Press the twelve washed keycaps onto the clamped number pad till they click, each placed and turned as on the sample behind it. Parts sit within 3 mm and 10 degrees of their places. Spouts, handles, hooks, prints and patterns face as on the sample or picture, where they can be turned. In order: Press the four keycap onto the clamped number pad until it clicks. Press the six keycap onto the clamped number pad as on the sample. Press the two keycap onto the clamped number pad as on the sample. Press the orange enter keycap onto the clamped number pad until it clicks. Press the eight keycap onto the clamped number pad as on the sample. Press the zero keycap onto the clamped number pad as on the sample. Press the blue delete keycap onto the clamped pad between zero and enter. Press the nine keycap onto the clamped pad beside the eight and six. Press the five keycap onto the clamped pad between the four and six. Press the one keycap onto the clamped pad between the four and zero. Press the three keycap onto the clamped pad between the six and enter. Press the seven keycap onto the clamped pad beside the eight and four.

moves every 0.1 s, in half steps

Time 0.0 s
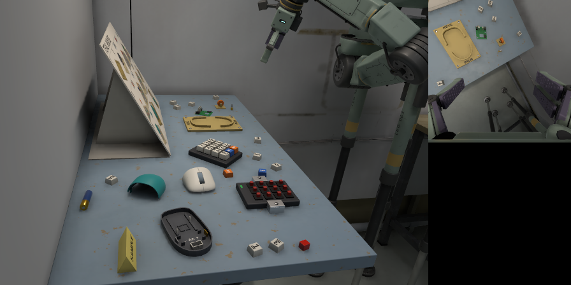C524 R546544524476592529530478593120e617527447

R500500500500500500460
R500504496494498501460
R500508491483496503460
R500524472470492503460
R499546445456486504460
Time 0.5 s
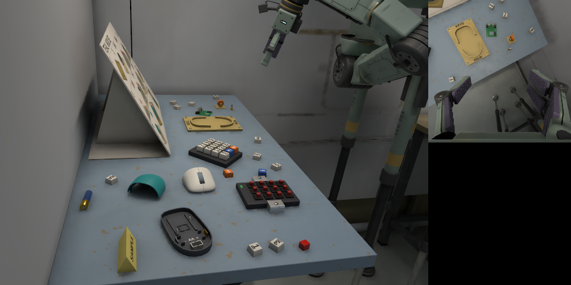C524 R546548520473595513526494596097e618523448

R497564421458482503460
R495578402466480501460
R496582392479480500460
R496584387488482500461
R496578395493484499500
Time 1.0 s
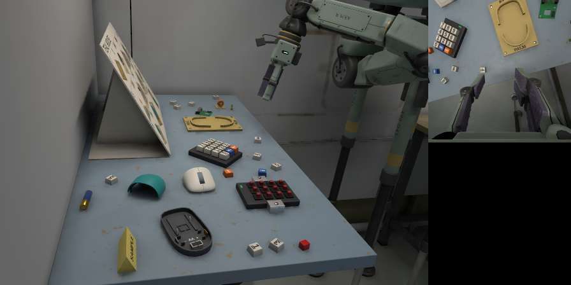C524 R545570493473595486509517598051e631526448

R496572408495486498500
R496554431496490500500
R498530460497494502500
R500512484
hold
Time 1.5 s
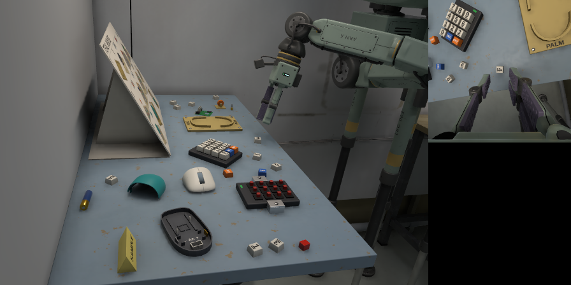C524 R544579480474595482503520598035e638534447

hold
R500500500500500500494
R497502499503500496500
R494508497505500493500
R489520492512498484500
R485532490517498477500
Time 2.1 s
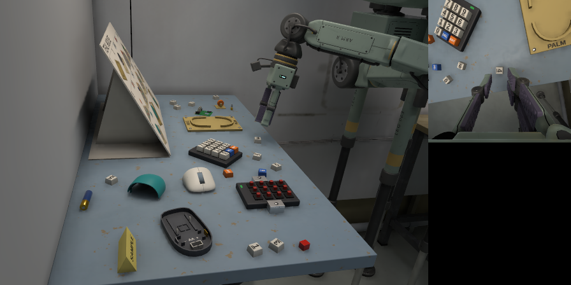C524 R543581479479597486503515599029e635534446

R482536489521498472500
R483536491519500473500
R487524493514500480500
R494514497508500489500
R499506498
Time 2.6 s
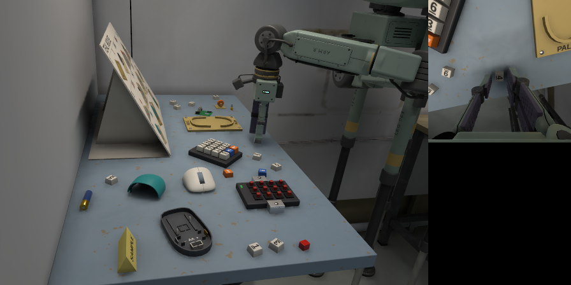C524 R539589477500600500504500600029e623536444

R500502500
R498500501500500500500
hold
R500500500
R502506499
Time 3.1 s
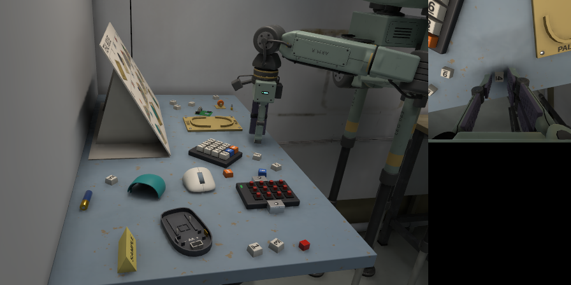C524 R539589477500600500504500600029e623536444

R502512499
R500512500
R500506500500500500479
hold
hold
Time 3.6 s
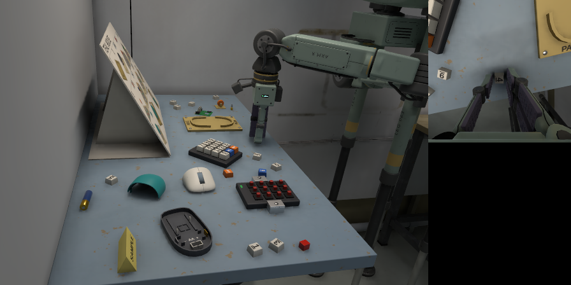C524 R539591477500600500504500600023e623537444

hold
hold
hold
R500498500
R500486500
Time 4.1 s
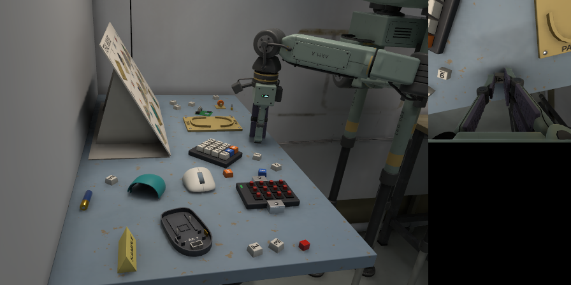C524 R539591477500600500504500600016e623537444

R499470498
R501456497496498505500
R501452490491492512500
R502462462484472525500
R501478428482448533500
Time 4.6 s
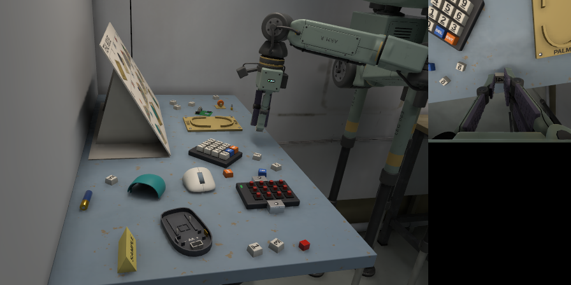C524 R539581473491599493495507600016e628532446

R500490394486426536500
R498498370492410534500
R496502358501404530500
R494502354509404525500e511516499
R493500350516400521500e489518492
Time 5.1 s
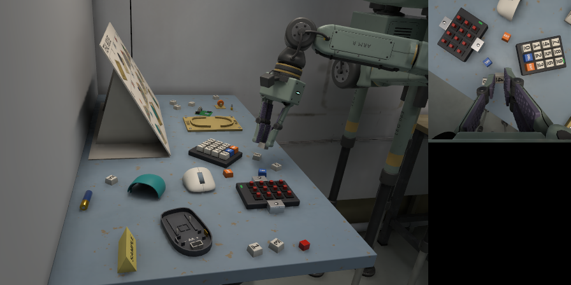C524 R538580439477594475422498563016e641534447

R492502355519404517500
R492504367525412507500
R493508378533420497500
R492512404537436488500
R492516433536456482500
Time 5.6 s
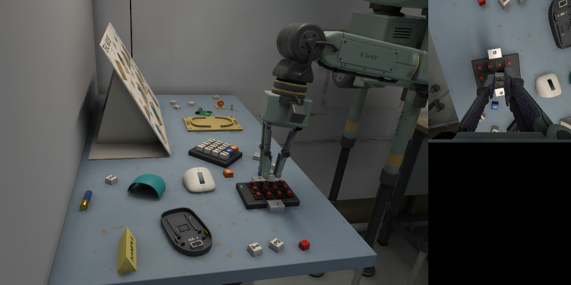C524 R536581405492599488401491490016e624536444

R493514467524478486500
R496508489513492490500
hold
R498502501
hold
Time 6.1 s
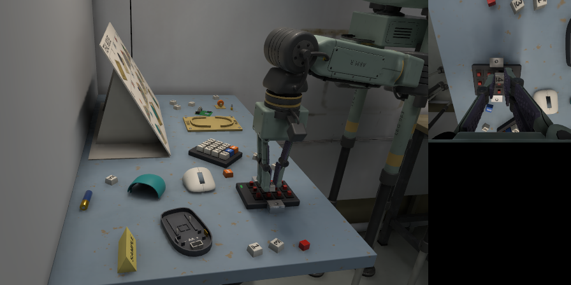C524 R535583401500600500402500479016e613536444

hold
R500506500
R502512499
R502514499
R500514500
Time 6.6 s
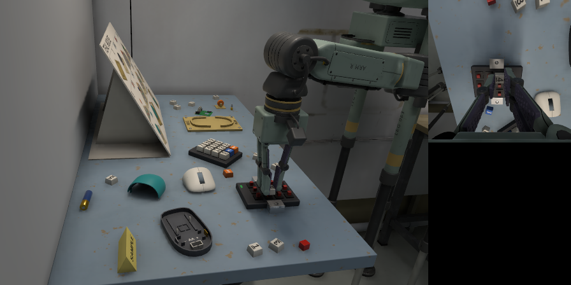C524 R536585401500600500402500479010e614537444

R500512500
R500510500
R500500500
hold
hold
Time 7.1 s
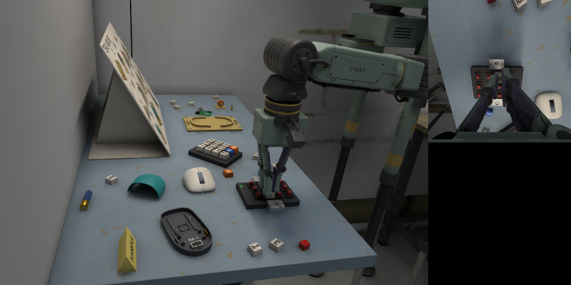C524 R536586401500600500402500479007e614538444

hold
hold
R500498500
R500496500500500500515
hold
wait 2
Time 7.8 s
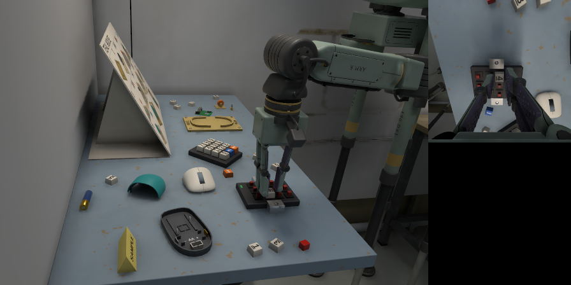C524 R536586401500600500402500479022e614538444

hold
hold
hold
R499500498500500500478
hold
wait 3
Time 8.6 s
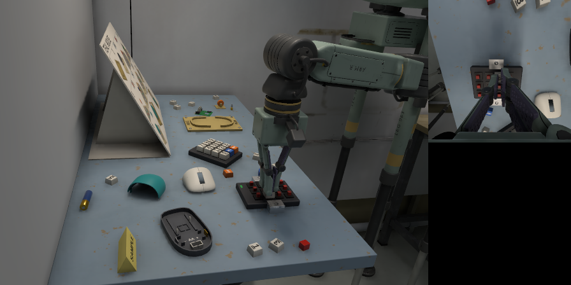C524 R535586401500600500402500479000e613538444

hold
hold
R498504501
R498510501
R500514500
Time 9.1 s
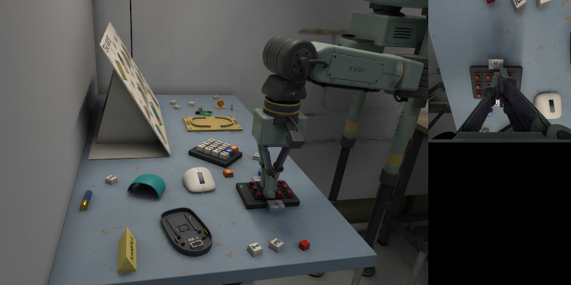C524 R535586401500600500402500479000e613538444

R502514499
R502522499
R502526499
R502526499
hold
hold
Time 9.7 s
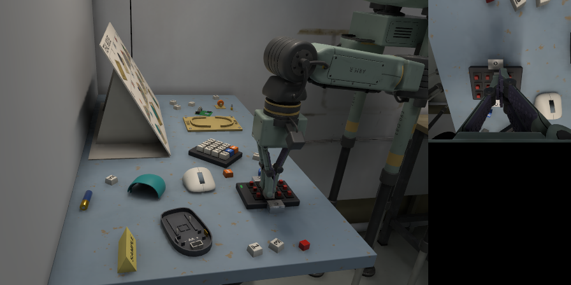C524 R535587401499600499402499479000e614538444

R502506499500500500500
R501486502497500502524
R497470515484502509500
R489462538473504517500
R477474570467508523500
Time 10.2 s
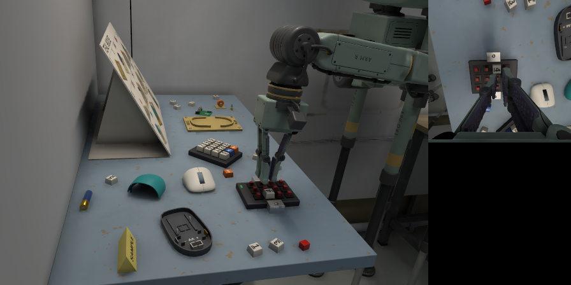C524 R534581406490598485402488482014e622535444

R462488599466514526500
R453496616477518520500
R447500626489518513500
R445502627498518505500
R445502627503520501500e451500495
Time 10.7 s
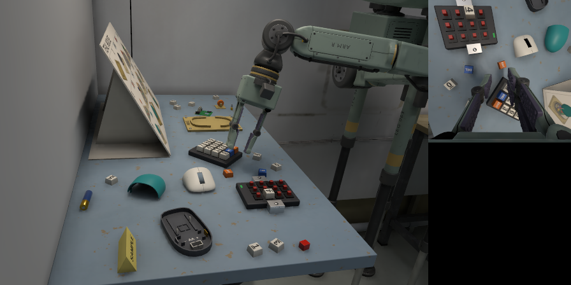C524 R521580438474593474404473500030e628532445

R442500629505520502500
R445500623507518501500
R446500624507518501500
R444500625505518502500
R444500625504520503500
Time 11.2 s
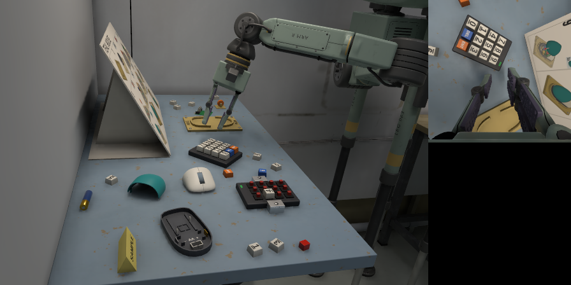C524 R506580473469594483405472515030e610531446

R446500624505520502500
R447502622505518502500
R446500624505518502500
R446500624504518503500
R445500623504518503500
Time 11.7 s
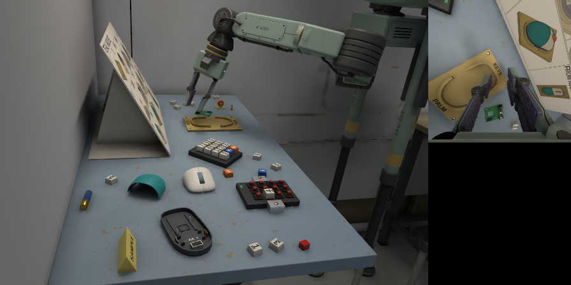C524 R492580506466594492410470530030e586529453

R446500620504520503500
R448500619505520502500
R448500619505518497500
R446504613504518491500
R450512602501516477500e400516588
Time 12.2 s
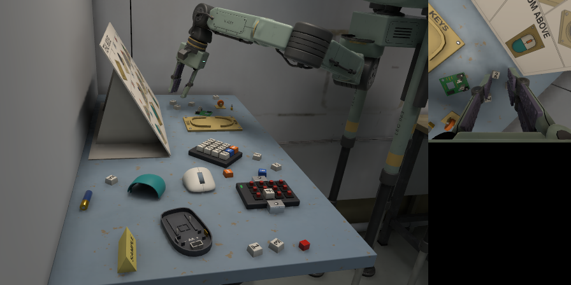C524 R478581538471596501415473544030e561529469

R456524585500512463500
R470534556500508459500
R482538529498506464500
R492530511499502478500
R497516504
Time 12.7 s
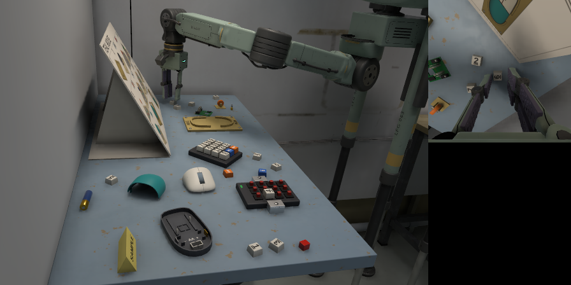C524 R472589549499600500413499549030e542535491

R501506497499500498500
R501502497
hold
hold
R502506499
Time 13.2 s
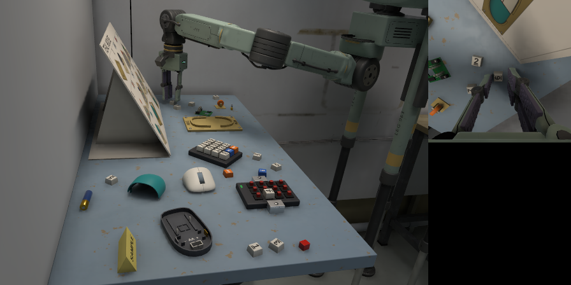C524 R472589548500600500413500550030e542535491

R503512498
R503512498
R502506499500500500478
hold
hold
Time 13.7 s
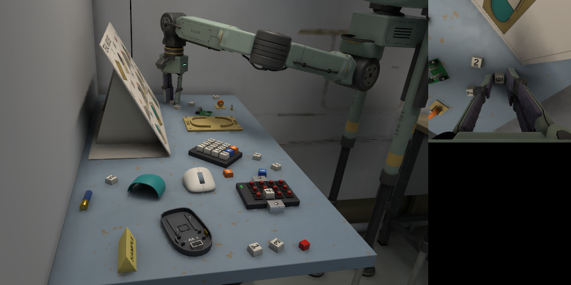C524 R473591548500600500413500550022e542536490

R500500500
hold
hold
R500498500
R500486500
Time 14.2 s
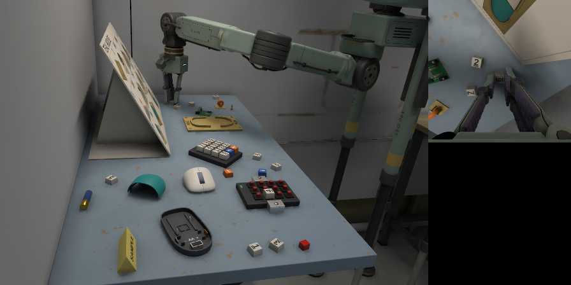C524 R473591548500600500413500550016e542536490

R500470500501500502500
R503456496500502509500
R508452486501506518500
R521462463499518531500
R534478435496532541500
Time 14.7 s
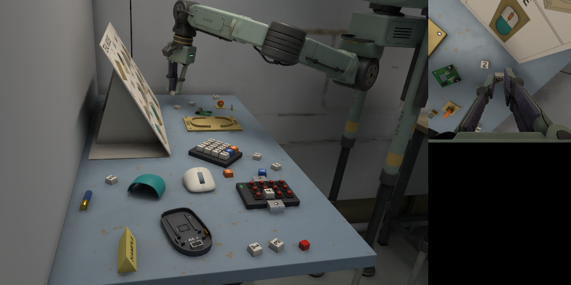C524 R476581543482598500420486558016e548530483

R550490405488546539500
R559498384477556529500
R562502373470562512500
R559502373468562500500
R558502371466560492500
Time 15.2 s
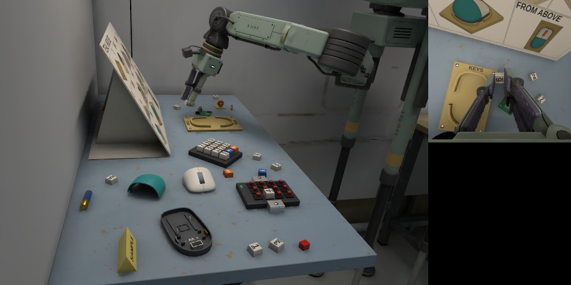C524 R491580511464593495464491593016e578530456

R558500371466560489500e595508456
R558500371465560487500e594510463
R557502374467560486500
R558502371469560485500
R559500368468560484500
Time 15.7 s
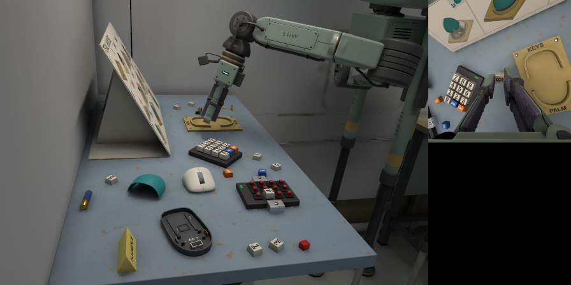C524 R505580480468594486513519597016e604532447

R557500369470560483500
R556500375471560482500
R557500374470562480500
R558500371472562479500
R556500372477560476500
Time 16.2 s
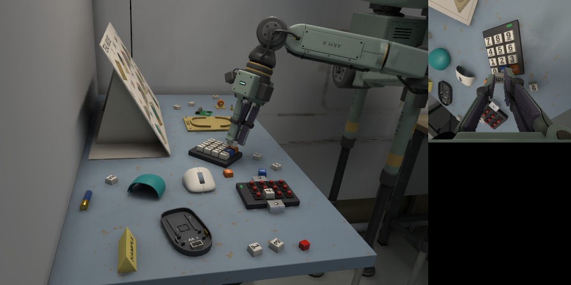C524 R522580442474594477570535562016e625534445

R555502373483560473500
R551504375496560465500
R545508385512556461500
R531512416524542466500
R517516449528526473500
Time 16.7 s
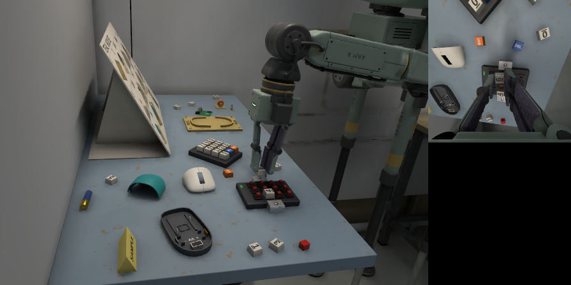C524 R532582414492599491596510526016e623535444

R506512478518512483500
R499506494507504492500
hold
hold
hold
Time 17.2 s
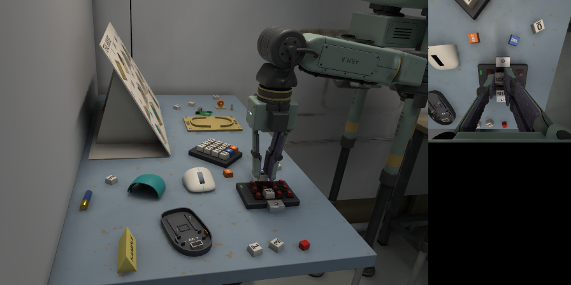C524 R533584412500600500598500521016e616536444

R499506503
R500512504
R502514503
R501514502
R500512500
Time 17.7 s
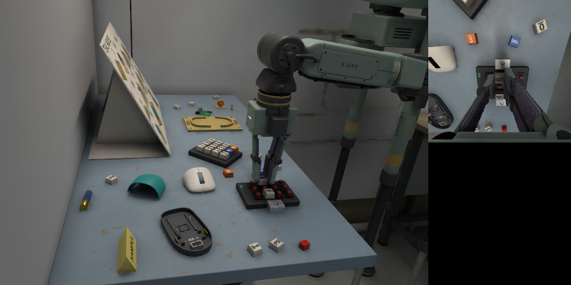C524 R533586412500600499598500521016e617537444

R500512500
R500514500
R500518500502500499500
R500524500
R500528500
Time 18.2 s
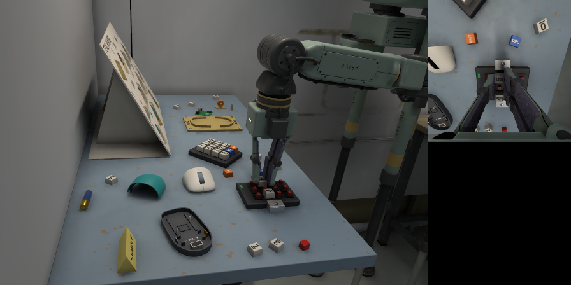C524 R533587412499600500598501521016e617538444

R500530500
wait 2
R498522501
R498514501
R498508501
R499502503500500500510
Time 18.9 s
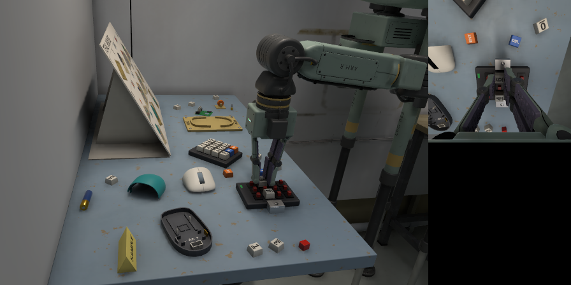C524 R533587412500600500598500521016e617538444

R499500503500500500505
hold
R500500500
hold
hold
R500492500498500501500
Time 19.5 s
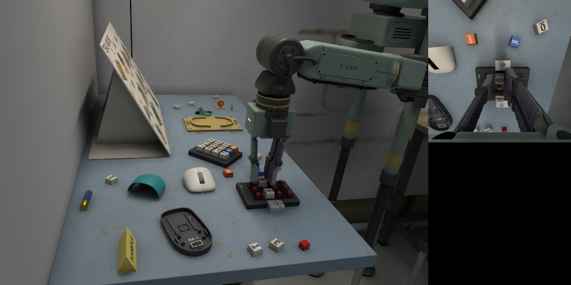C524 R533587412500600500598500521021e617538444

R499482503495500503509
R495472516485498511500
R488468536475496521500
R475474569470492528500
R461486598474488531500e546498504
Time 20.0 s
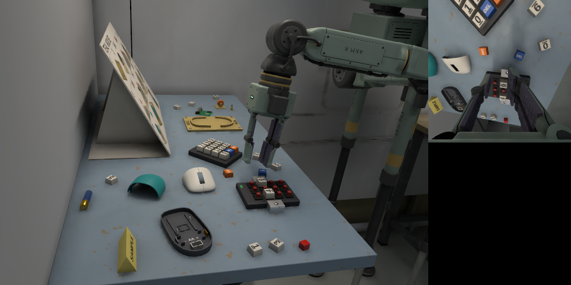C524 R529580423484597481595520523030e627534445

R449496618485486527500e512500500
R445500627498484522500
R442502629509484516500
R442502625513484511500
R439500628515486510500
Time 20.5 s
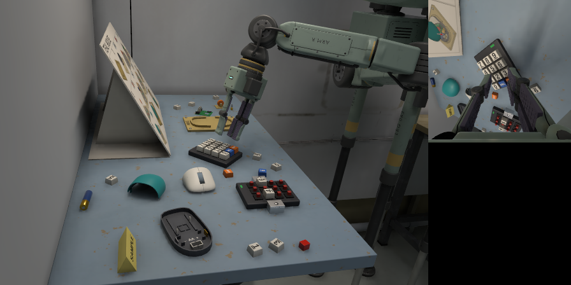C524 R515580457472593479586535537030e620532445

R443500624517486509500
R444500625517486509500
R443500624516486507500
R443500626517484506500
R442500622517484506500
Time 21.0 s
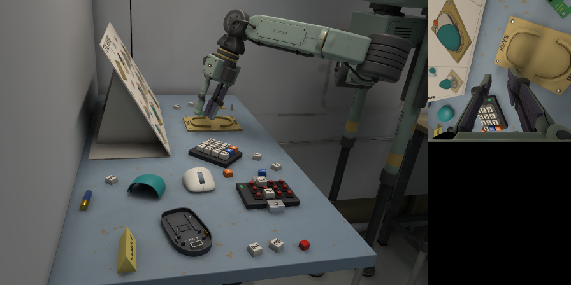C524 R500580491468594488577533554030e598530448

R442500625517486506500
R443500624516486505500
R442500625516486500500
R441502620517486493500
R443512610515486478500
